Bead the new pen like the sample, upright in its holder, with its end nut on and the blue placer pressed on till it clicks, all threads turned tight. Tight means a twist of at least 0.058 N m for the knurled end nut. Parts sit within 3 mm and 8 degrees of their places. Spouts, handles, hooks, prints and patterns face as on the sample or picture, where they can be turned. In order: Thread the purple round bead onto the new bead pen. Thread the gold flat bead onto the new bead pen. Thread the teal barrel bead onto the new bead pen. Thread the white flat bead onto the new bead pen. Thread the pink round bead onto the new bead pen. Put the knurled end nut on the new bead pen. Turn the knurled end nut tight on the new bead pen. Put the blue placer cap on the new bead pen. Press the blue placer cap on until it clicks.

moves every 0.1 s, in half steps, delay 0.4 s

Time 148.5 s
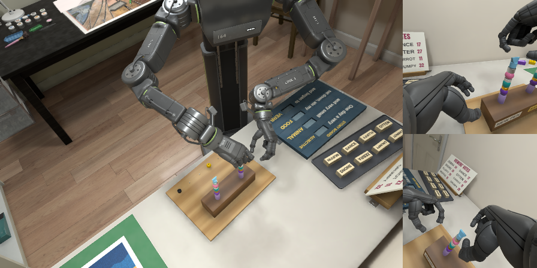C550 R508679370519598510585489448017t514519591i514560592m505537562r492534553l482533549e429644432 L524701387453574452432505574034t512484604i520437605m505438605r492466556l482467550e593663463

R522492506471528486500
R519494507473524487500
R517494506477522489500
R513496506482516491500
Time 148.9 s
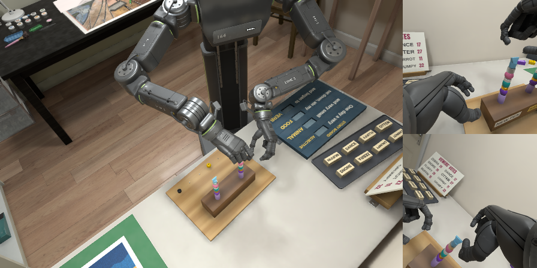C550 R510676369527595486571470437017t514519591i514560592m505537562r492534555l482533550e423645436 L524701387453574452432505574034t512484604i520437605m505438605r492466556l482467550e593663463

R509496504487512494500
hold
R503498504496504498500
hold
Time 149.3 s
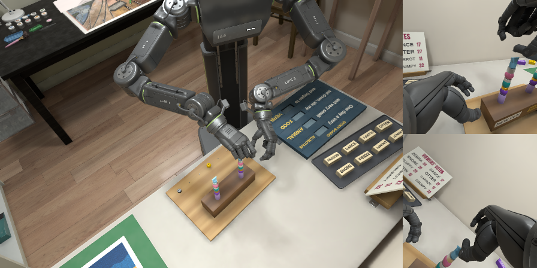C550 R513675369531590469560456433017t514519591i514560592m505537562r492534555l482533550e422651438 L524701387453574452432505574034t512484604i520437605m505438605r492466556l482467550e593663463

hold
hold
hold
Rt511506502i500506502m500500505r500499501
